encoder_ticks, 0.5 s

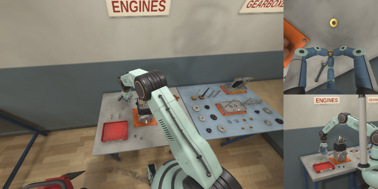R joints -23 56 67 -3 51 9, 570 251 43, 0 0 -100, 96 27 0, 14, tips 0 -16 133, 13 7 133, -12 7 132. Torso joints 296. Base. Head -8 50. Camera 47 199 744, 64 -9 -77, -14 -99 0
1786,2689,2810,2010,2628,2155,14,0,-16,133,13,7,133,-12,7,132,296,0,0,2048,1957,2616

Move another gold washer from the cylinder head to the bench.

1789,2737,2798,2009,2589,2155,0,0,-10,129,5,3,127,-6,1,127,296,0,0,2048,1957,2616
